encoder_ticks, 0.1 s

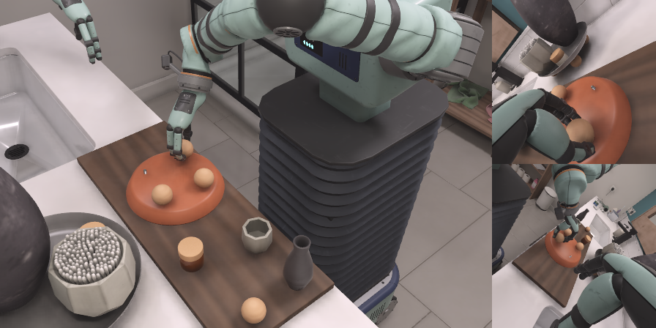R joints 103 88 -90 93 -64 85 88, 481 -298 196, 0 0 -100, 7 100 0, 81, tips 13 -10 103, 18 89 104, 3 90 105. L joints 127 15 -107 101 117 -96 173, 424 -47 69, 0 0 -100, -82 -58 0, 31, tips 13 -17 105, 17 -60 106, 3 -61 105. Torso joints 227. Base. Camera 771 604 696, -45 -58 -68, -79 61 0
3220,3052,1029,3103,1324,3015,3047,81,13,-10,103,18,89,104,3,90,105,3498,2222,830,3202,3379,958,4016,31,13,-17,105,17,-60,106,3,-61,105,227,0,0,2048

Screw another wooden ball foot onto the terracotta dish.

3220,3052,1029,3103,1324,3015,3047,81,13,-10,103,18,89,104,3,90,105,3495,2220,827,3203,3374,961,4019,16,14,-32,102,17,-51,104,4,-57,104,227,0,0,2048
